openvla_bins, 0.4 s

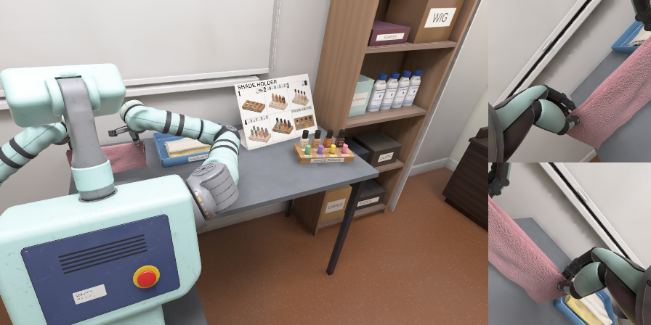R -383 -72 1035, -9 73 68, -37 -66 66, 4, tips 14 28 104, 18 45 105, 8 45 106. L -565 -36 971, -10 73 68, 37 66 -66, 3, tips 14 -35 102, 20 -50 105, 3 -50 105. Base. Camera 707, 4 -82 -56

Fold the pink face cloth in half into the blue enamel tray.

110 95 157 144 125 134 0 128 128 128 128 128 128 128 128 128 111 95 156 142 124 133 0 128 128 128 128 129 128 128 128 128 128 128 128
